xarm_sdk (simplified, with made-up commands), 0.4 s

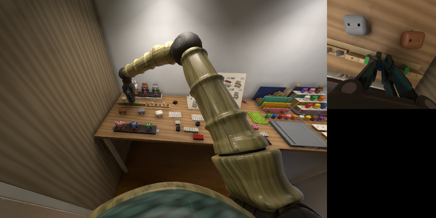R 897 22 832, 0 -1 -100, 36 93 -1, 12. Base. Head -16 41. Camera 132 -24 1376, 72 -21 -66, -28 -96 0
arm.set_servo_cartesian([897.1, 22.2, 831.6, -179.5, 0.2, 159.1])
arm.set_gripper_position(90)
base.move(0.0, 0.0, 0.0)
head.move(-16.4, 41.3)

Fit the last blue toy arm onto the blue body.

arm.set_servo_cartesian([849.6, 23.5, 902.0, -179.5, -0.5, 177.0])
arm.set_gripper_position(1)
head.move(-16.2, 41.3)
